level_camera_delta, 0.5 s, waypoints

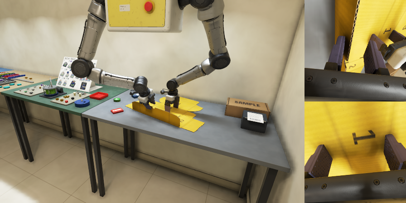R 144 489 1113, 0 100 0, 64 0 77, 94. L -5 424 1016, 32 87 38, 55 -50 67, 36. Base. Camera 503, 1 37 93, 100 -2 0

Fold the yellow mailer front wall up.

R500510500500500500501 L531525541513500489499 B500500500
